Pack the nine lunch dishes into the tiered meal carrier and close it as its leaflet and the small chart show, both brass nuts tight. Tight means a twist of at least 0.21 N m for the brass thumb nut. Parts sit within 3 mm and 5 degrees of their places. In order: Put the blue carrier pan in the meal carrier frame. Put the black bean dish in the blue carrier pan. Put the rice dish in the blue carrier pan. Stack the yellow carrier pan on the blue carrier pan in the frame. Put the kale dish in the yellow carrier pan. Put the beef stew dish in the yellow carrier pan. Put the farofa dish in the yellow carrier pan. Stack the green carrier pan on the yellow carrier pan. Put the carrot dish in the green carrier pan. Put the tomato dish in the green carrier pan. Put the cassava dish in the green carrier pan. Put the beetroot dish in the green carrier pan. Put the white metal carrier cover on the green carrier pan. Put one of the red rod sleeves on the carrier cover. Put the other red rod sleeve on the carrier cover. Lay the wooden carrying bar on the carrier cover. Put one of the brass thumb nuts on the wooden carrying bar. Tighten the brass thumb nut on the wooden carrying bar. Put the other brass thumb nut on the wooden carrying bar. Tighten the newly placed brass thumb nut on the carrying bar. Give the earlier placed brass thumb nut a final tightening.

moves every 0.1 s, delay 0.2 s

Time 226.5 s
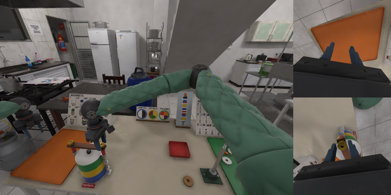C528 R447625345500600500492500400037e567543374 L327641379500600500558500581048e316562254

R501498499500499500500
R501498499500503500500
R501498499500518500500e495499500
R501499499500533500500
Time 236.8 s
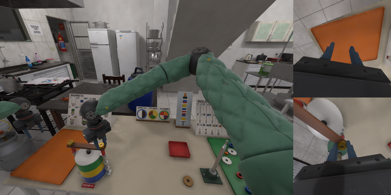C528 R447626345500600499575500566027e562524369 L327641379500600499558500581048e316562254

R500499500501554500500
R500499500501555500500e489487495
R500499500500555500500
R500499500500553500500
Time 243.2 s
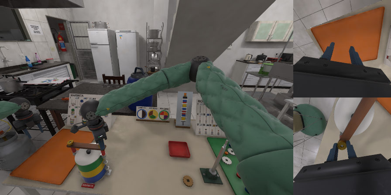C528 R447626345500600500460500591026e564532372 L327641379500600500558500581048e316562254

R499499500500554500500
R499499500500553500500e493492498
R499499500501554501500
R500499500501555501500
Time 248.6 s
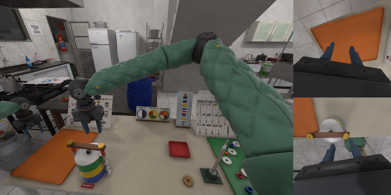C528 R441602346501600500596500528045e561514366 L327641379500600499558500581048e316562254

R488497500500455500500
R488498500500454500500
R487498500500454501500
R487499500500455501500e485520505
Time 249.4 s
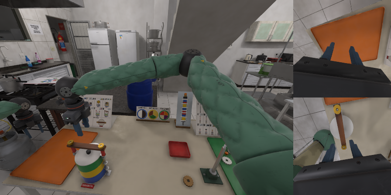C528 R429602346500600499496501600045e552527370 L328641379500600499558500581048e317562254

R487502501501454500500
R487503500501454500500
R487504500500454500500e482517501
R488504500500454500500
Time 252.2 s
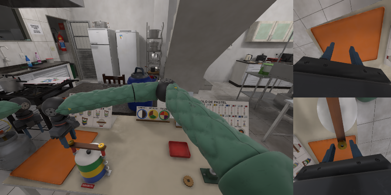C528 R406625349500600499493499400042e531559371 L328641379500600499558500581048e317562254

R501499499501500500490
R501499499500500501490
R501499499500500501490
R501499499500500500500
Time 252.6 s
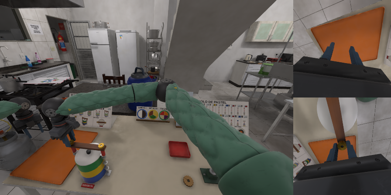C528 R406626349500600500493500400027e530559372 L328641379500600500558500581048e317562254

hold
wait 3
R501499499500515500500
R501499499500532500500
R501499499500543500500e493499498
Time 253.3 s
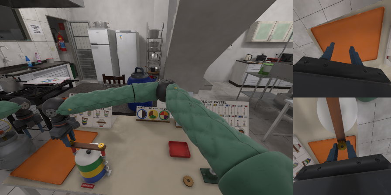C528 R406626349500600500484500401027e530559372 L328641379500600500558500581048e317562254

R501499499500550500500 Le503501509
R501499499500553500500
R501499499500554500500
R501499499500553500500
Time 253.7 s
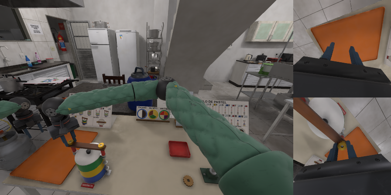C528 R406626349500600500430500429027e530557371 L328641379500600500558500581048e317562254

R501499499500554500500
R501499499500554500500
R501499499500553500500
R501499499500555500500
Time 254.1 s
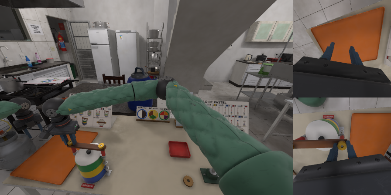C528 R406626349500600500401500511027e530556371 L328641379500600499558500581048e317562254

R501499499500554500500
R502499499500553500500
R502498499500553500500
R502498499500554500500
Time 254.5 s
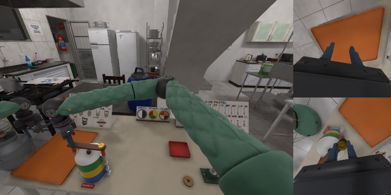C528 R406626349500600500439500579027e530555371 L328641379500600500558500581048e317562254

R502498499500554500500e493498498
R502498499500555500500
R502498499500555499500
R501498499500555500472
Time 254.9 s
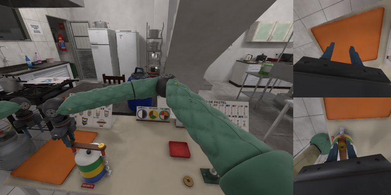C528 R406626349500600500515500599028e530552371 L328641379500600500558500581048e317562254

R501498499500553500500
R501498499500553500500e494498498
R501498499500553500500
R501498499500551500500
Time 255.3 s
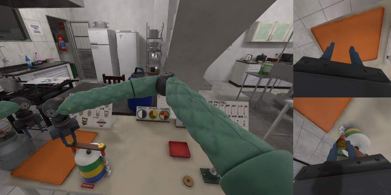C528 R406626349500600500583500556027e530549370 L328641379500600499558500581048e317562254

R501498499500547500500
R502498499500538500500
R502498499500522500500
R502498499500507500500
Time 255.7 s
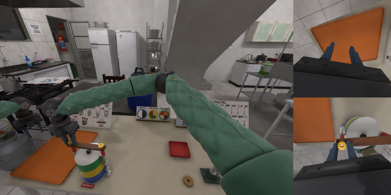C528 R406626349500600500600500496027e529547370 L328641379500600500558500581048e317562254

hold
hold
R502498500500508500500
R502498500500514500500e493500498
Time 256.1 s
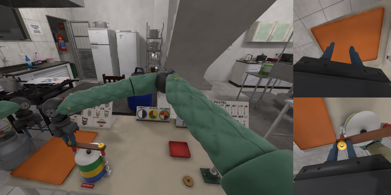C528 R406626349500600500599500485027e530546370 L328641379500600500558500581048e317562254

R502498499500510500500
hold
hold
R502499499500508499500
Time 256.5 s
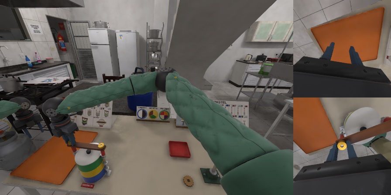C528 R406626349499600500596500472027e529545370 L328641379500600500558500581048e317562254

R502499499500514499500
R502498499500510500500
hold
hold
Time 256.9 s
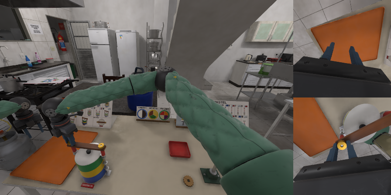C528 R406626349500600500592500461027e529544369 L328641379500600500558500581048e317562254

hold
R503498500500508500500
R503498500500514500500
R503498499501510499500
hold
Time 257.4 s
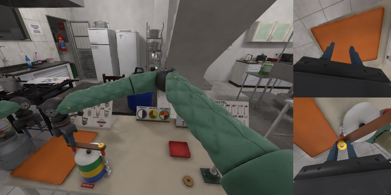C528 R406626349499600499588500453027e529544369 L328641379500600500558500581048e317562254

hold
R502500498
R502501498
R502503498
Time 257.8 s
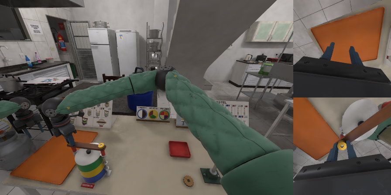C528 R406626349500600500585500448027e529543369 L328641379500600500558500581048e317562254

R502504498
R502504498499500500500
hold
hold
hold
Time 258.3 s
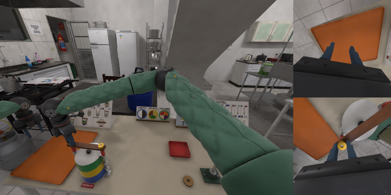C528 R406626349500600500585500448027e528543369 L328641379500600500558500581048e317562254

R502502498500500500500
R502499498500501500500
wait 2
R502498498500501500500
R502498498500502500500
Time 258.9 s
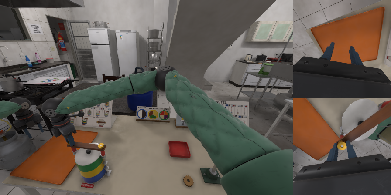C528 R406626349500600500585500447026e529543369 L328641379500600499558500581048e317562254

hold
hold
R502498499500501500500
R502498499500502500500
hold
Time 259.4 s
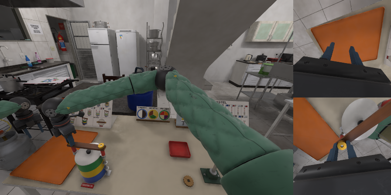C528 R406626349500600500584500446026e529543369 L328641379500600500558500581048e317562254

hold
R503498499500502500500
R503498499500503500500
hold
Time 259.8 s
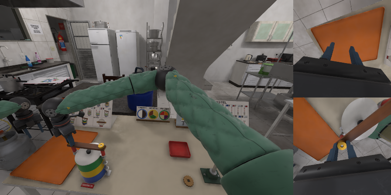C528 R406626349500600500583501444027e529543369 L328641379500600500558500581048e317562254

hold
R503498499500502499500
R503498499500504499500
hold
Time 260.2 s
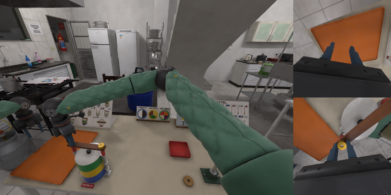C528 R406626349499600500582501443027e529543369 L328641379500600500558500581048e317562254

hold
R503498499499502500500
R503498499499503500500
R503498499500503500500
